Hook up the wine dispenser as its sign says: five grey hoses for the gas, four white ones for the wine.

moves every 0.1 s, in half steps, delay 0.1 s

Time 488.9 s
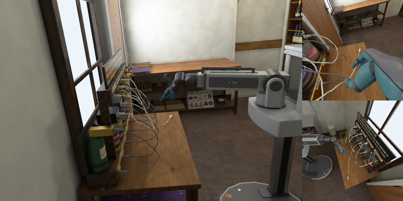C520 R509632608430571508539528588017t515523622i515572623m506537587r492531579l482532571e560590569

R526554584506536492500
R523554584506536492500
R523556584505536490500
R523558584503536492500
R520560584505536490500
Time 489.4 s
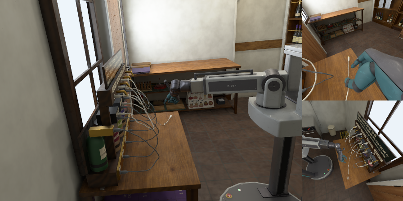C520 R517647631442574533567521571017t515523622i515572623m506537587r492531579l482532571e553602582

R520562581505536490500
R519566576506536489500
R516572573508534488500t500503500i500499500
R513578566511534488500t500505500i500498500
R509580556511532488500
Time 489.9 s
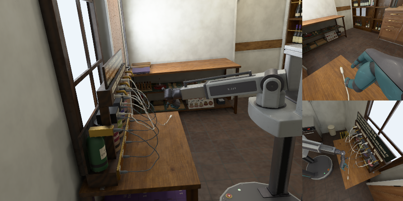C520 R524666654464576554588510546015t516524622i515572623m506537587r492531579l482532571e542619599

R507578547511528488500i499498500
R504568539511522488500i499498500
R502552527508516491500i499500500r500500499
R502530517505510493500t500509498i501493499m500499498r500500498l501500499
R501512507t499500500i500499500m500499500r500500499l501500500
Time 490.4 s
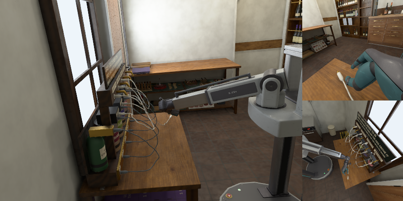C520 R526684665484573566596497527011t516527622i515570623m506536587r492531578l482532571e529640610

Rt500503499i501496500
Rt501510497i502489498m500499497r500499497l501500498
Rt500497501i500501500m500501500r499500500l500501500
hold
R497502503r500500501l500500502
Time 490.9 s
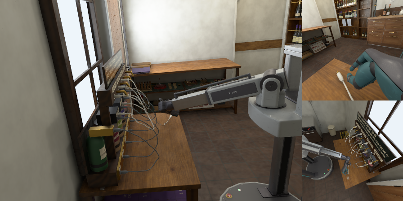C520 R527684665485573567597496526000t516534621i516563622m506536585r491531577l482532569e529642611

R495512518500502500500
R493524535
R491538548500502500500
R490546549
R492546533
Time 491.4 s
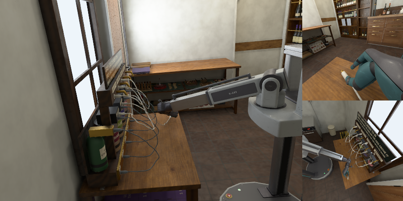C520 R525691674486573567597496524010t515528622i515568623m506537586r492531578l482532571e526647618

R496538517
R498522504
hold
Rt497499500
hold
Rt496499500
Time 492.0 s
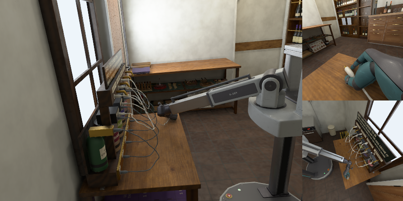C520 R524697677486573567597497524009t518528622i515568623m506537587r492531578l482532571e525654622

R498500501t495499500
R498498501t496501500i500501500
Rt498504500i500498500
R500502497
R500504497t499505500
Rt498504500i500497500
